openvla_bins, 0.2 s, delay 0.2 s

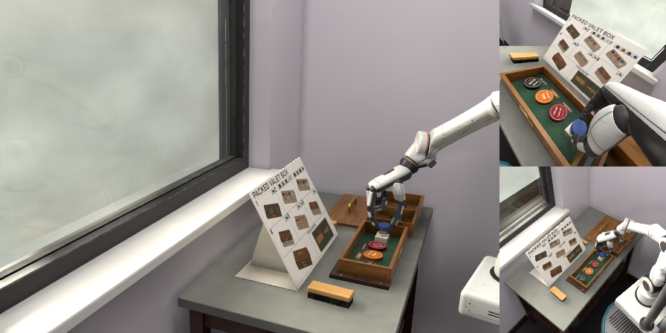R 442 183 1651, -3 100 6, -100 -3 3, 22, tips 21 35 177, 22 92 178, 9 63 96, -14 59 85, -30 57 77. Base. Camera 703, 1 -96 -27

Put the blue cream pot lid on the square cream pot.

127 132 129 127 128 128 13 128 128 128 128 128 128 128 128 128 128 128 128 128 128 128 128 128 128
